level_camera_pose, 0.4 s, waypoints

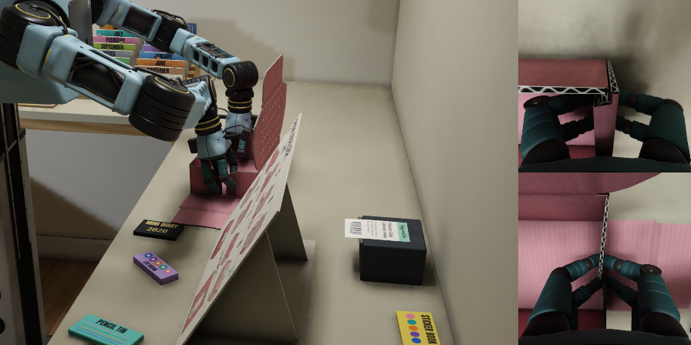R -59 628 1416, 27 96 -5, -20 0 -98, 0, tips 17 -10 130, 19 3 123, -19 7 127, -19 -7 127. L -34 655 1645, 0 100 0, 22 0 98, 3, tips 19 10 106, 19 -10 105, -19 -10 105, -19 10 105. Base. Camera 655, 1 39 92, 100 -3 0
R485657604527596495480500402000t500500500i500500500m500500500r500500500 L492664661500600500522500598003t500500500i500500500m500500500r500500500 B500500500

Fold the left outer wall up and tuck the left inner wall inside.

R485657604527596494480500402001t500514494i500489494m500488493r500513494 L491667661500600500522500598004t500499499i500498502m500497503r500500501
